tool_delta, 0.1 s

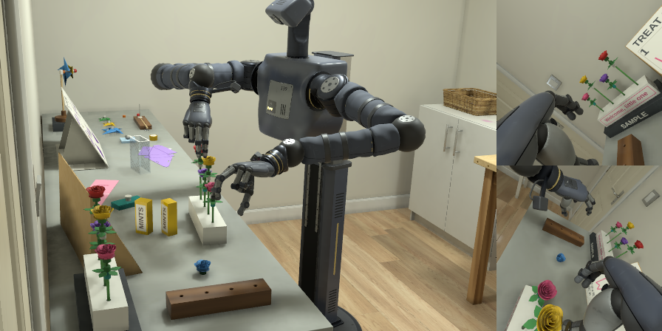R -119 465 1675, -1 100 -1, -1 -1 -100, 58, tips 15 11 124, 24 83 125, 6 84 125, -10 40 66, -22 39 60. L -33 510 1367, -36 77 -53, 69 60 40, 70, tips 15 -4 124, 24 -89 126, 6 -89 125, -10 -40 66, -22 -39 59. Base. Camera 732, 1 29 96, 100 -2 0

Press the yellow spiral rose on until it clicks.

R467478487496496505512t500493500i500506500m500506500r500500500l500500500 L501500500t500500500i500500500m500500500r499500500l500500500 B500500500
